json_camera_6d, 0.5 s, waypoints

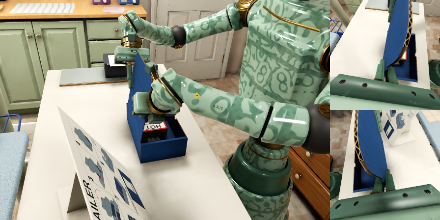R -105 -83 888, 5 99 -11, -93 1 -37, 6. L -56 11 756, -34 25 90, 94 3 35, 6. Base. Camera 606, 6 -82 -57
{"right": {"position": [-0.105, -0.083, 0.888], "rotation": [0.361, -0.123, -0.924, -0.931, 0.007, -0.365], "gripper": 0.006}, "left": {"position": [-0.056, 0.011, 0.756], "rotation": [-0.061, -0.967, 0.248, 0.938, 0.030, 0.346], "gripper": 0.006}, "base": [0.000, 0.000, 0.000]}

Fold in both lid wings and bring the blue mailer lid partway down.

{"right": {"position": [-0.064, -0.070, 0.907], "rotation": [0.628, -0.053, -0.777, -0.733, -0.375, -0.567], "gripper": 0.000}, "left": {"position": [-0.020, 0.023, 0.779], "rotation": [0.211, -0.893, 0.397, 0.724, 0.415, 0.551], "gripper": 0.000}, "base": [0.000, 0.000, 0.000]}
